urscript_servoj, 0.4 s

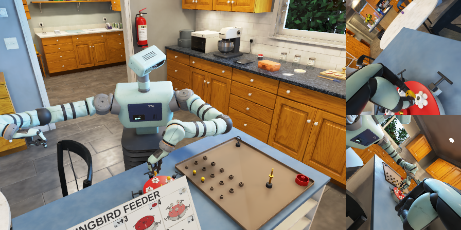R joints 57 83 -15 66 -87 135 56, 480 -411 201, 0 43 -90, -1 90 43, 0, tips 18 37 67, 15 40 105, 5 37 63. L joints 87 50 -54 99 105 -78 28, 555 39 87, 0 0 -100, -50 87 0, 4, tips 13 -26 105, 13 -48 106, 6 -38 52. Torso joints 157. Base. Camera 1341 47 752, -89 8 -45, 9 100 -1
servoj([0.9942, 1.4507, -0.2602, 1.1439, -1.5202, 2.3611, 0.9813]) # right
rq_move(255) # right
set_thumb([0.018, 0.037, 0.067]) # right
set_index([0.015, 0.040, 0.105]) # right
set_middle([0.005, 0.037, 0.063]) # right
servoj([1.5102, 0.8774, -0.9367, 1.7349, 1.8335, -1.3664, 0.4963]) # left
rq_move(243) # left
set_thumb([0.013, -0.026, 0.105]) # left
set_index([0.013, -0.048, 0.106]) # left
set_middle([0.006, -0.038, 0.052]) # left
set_torso([0.157])
set_base([0.000, 0.000, 0.0000])

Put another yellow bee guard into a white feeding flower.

servoj([1.4897, 0.8721, -0.9343, 1.7341, 1.8105, -1.3464, 0.4829]) # left
rq_move(255) # left
set_thumb([0.014, -0.037, 0.101]) # left
set_index([0.015, -0.038, 0.102]) # left
set_base([0.000, 0.000, 0.0001])
